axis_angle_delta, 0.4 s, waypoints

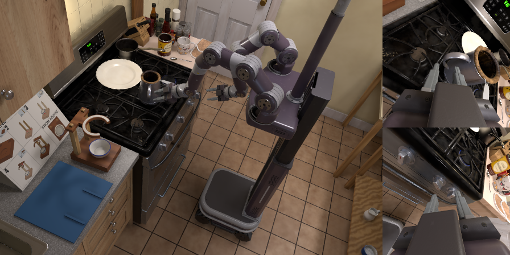R 384 -136 961, 80 -6 -60, 43 -63 64, 43. L 611 135 1071, 79 5 -61, 32 -88 35, 36. Base. Camera 110 1329 2355, 15 -64 -76, -92 -37 13

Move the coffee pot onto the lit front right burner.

right position: 2.4 0.7 -9.8; rotation: -0.31 -0.93 0.21 26.0
left position: -0.3 0.0 0.1
base: 0.0 0.0 0.0
